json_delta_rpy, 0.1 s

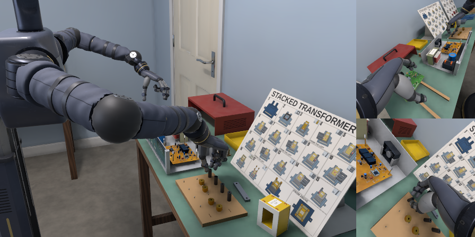R 554 -222 871, 0 0 -100, 91 42 0, 14, tips 15 32 124, 24 62 125, 6 61 125, -10 40 66, -21 39 60. L 467 299 953, -8 -39 -92, -86 50 -14, 86, tips 15 4 124, 24 -97 125, 6 -97 125, -10 -40 66, -22 -39 59. Base. Camera 244 -1076 1397, 22 90 -37, 97 -24 -2

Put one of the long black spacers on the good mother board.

{"right": {"position": {"x": 0.2, "y": 0.0, "z": -3.5}, "grip": 0.07, "index": {"index_x": 0.0, "index_y": -1.2, "index_z": 0.0}, "middle": {"middle_x": 0.0, "middle_y": -1.2, "middle_z": 0.0}}}
